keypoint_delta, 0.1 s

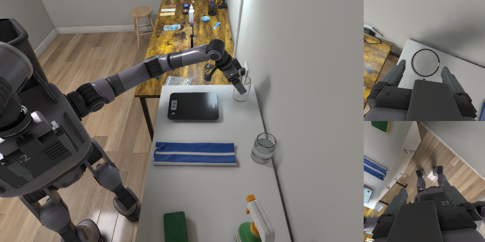R -344 439 279, 0 100 0, -74 0 -67, 94. L 208 632 759, 53 85 7, 13 0 -99, 94. Camera 1666, -5 75 66, 100 6 0

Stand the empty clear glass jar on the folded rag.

R500500500 L512518501499500500500501501
